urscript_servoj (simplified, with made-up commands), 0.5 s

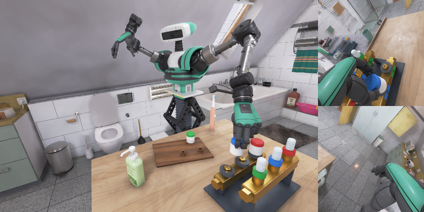R joints 121 18 -78 92 -96 100 -108, 429 32 1396, 0 0 -100, 100 0 0, 96, tips 15 -12 123, 21 106 124, 4 106 125, -13 107 122, -28 104 102. L joints 35 128 -75 104 85 -22 48, 239 693 1080, 1 -1 -100, -64 -76 0, 37, tips 15 -20 124, 24 -71 125, 7 -72 125, -10 -42 56, -22 -41 51. Torso joints 397. Base. Camera 678 972 1393, -41 -85 -34, -89 46 -7
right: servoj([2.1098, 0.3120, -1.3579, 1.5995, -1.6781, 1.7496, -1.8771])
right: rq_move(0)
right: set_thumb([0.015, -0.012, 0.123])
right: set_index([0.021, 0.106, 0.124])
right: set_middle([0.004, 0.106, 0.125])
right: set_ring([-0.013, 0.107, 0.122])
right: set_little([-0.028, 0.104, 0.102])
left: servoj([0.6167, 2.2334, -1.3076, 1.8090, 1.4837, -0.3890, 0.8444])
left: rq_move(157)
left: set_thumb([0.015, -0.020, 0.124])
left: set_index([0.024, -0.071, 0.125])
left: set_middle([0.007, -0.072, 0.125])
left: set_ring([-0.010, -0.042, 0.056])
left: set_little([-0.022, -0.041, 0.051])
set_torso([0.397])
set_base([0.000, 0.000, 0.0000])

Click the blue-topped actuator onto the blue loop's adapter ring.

right: servoj([2.1101, 0.3125, -1.3578, 1.6006, -1.6780, 1.7501, -1.8767])
left: servoj([0.6352, 2.2193, -1.3637, 1.7554, 1.5485, -0.3454, 0.7450])
left: rq_move(196)
left: set_thumb([0.017, -0.038, 0.120])
left: set_index([0.023, -0.062, 0.124])
left: set_middle([0.006, -0.064, 0.122])
left: set_little([-0.021, -0.041, 0.052])
set_base([0.000, 0.000, -0.0001])
